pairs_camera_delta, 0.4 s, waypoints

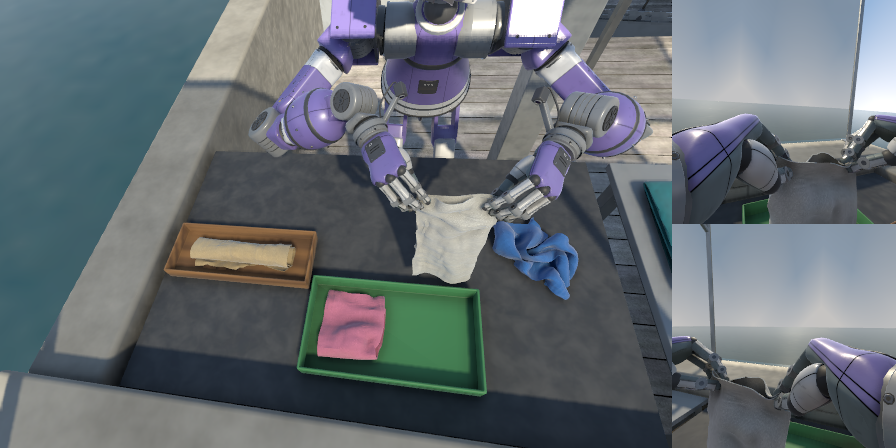R 154 -45 632, 66 69 30, -18 53 -83, 0, tips 14 40 125, 20 50 125, 5 52 126, -13 47 122. L 270 -36 614, -67 54 50, 18 -54 82, 0, tips 16 -46 121, 22 -58 126, 4 -56 125, -13 -51 122. Base. Camera 1647, -11 -52 -85

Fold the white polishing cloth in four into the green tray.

R: position x=+0 y=+1 z=-1 rotation rx=+0.4 ry=+0.0 rz=-0.1 thumb thumb_x=+5 thumb_y=+32 thumb_z=-15 index index_x=-2 index_y=-18 index_z=-9 middle middle_x=+0 middle_y=-10 middle_z=-5 ring ring_x=+0 ring_y=+1 ring_z=+0 | L: position x=+0 y=+1 z=+0 rotation rx=+0.1 ry=+0.0 rz=+0.0 thumb thumb_x=+2 thumb_y=-18 thumb_z=-9 index index_x=-2 index_y=+17 index_z=-7 middle middle_x=+1 middle_y=+7 middle_z=-3 ring ring_x=+0 ring_y=-1 ring_z=+0
